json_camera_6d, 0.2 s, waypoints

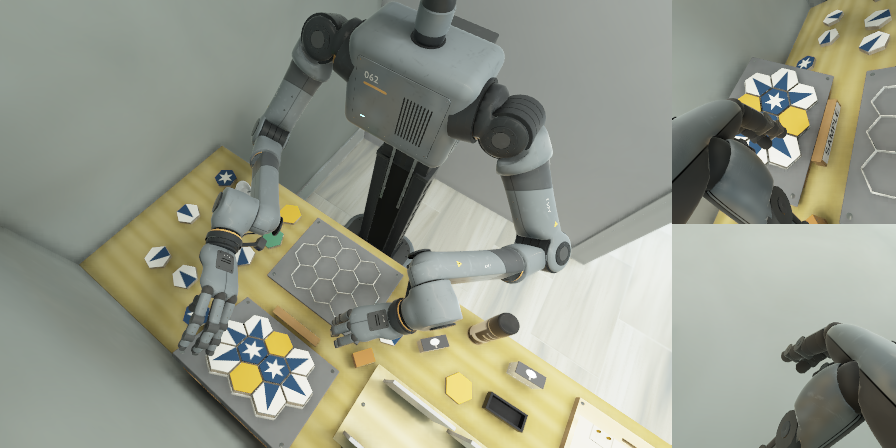R -241 177 561, -54 84 4, 50 35 -79, 96, tips 17 -13 122, 29 106 123, 6 107 125, -18 107 121. L 59 224 712, -3 45 89, 99 -11 9, 96, tips 17 13 122, 29 -106 123, 6 -107 125, -18 -107 121. Base. Camera 1845, 3 -46 -89
{"right": {"position": [-0.241, 0.177, 0.561], "rotation": [0.678, 0.409, 0.611, 0.500, 0.354, -0.791], "gripper": 0.096, "thumb": [0.017, -0.013, 0.122], "index": [0.029, 0.106, 0.123], "middle": [0.006, 0.107, 0.125], "ring": [-0.018, 0.107, 0.121]}, "left": {"position": [0.059, 0.224, 0.712], "rotation": [-0.134, -0.884, 0.447, 0.990, -0.106, 0.088], "gripper": 0.096, "thumb": [0.017, 0.013, 0.122], "index": [0.029, -0.106, 0.123], "middle": [0.006, -0.107, 0.125], "ring": [-0.018, -0.107, 0.121]}, "base": [0.000, 0.000, 0.000]}

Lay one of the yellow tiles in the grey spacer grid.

{"right": {"position": [-0.279, 0.163, 0.622], "rotation": [0.828, 0.366, 0.425, 0.216, 0.492, -0.844], "gripper": 0.096, "thumb": [0.017, -0.013, 0.122], "index": [0.029, 0.106, 0.124], "middle": [0.006, 0.107, 0.125], "ring": [-0.018, 0.107, 0.121]}, "left": {"position": [0.059, 0.224, 0.712], "rotation": [-0.134, -0.884, 0.447, 0.990, -0.106, 0.088], "gripper": 0.096, "thumb": [0.017, 0.013, 0.122], "index": [0.029, -0.106, 0.123], "middle": [0.006, -0.107, 0.125], "ring": [-0.018, -0.107, 0.121]}, "base": [0.000, 0.000, 0.000]}
